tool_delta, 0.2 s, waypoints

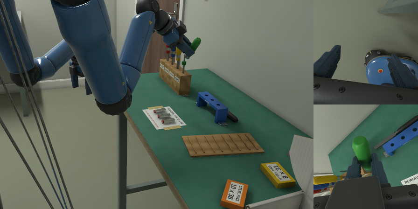R 132 305 1097, 68 65 34, 4 43 -90, 24. L -310 571 1319, 3 100 3, 73 0 -68, 94. Base. Camera 1347, 2 43 90, 100 -5 0

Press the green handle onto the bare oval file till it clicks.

R477457499498512478476 L500500500 B500500500
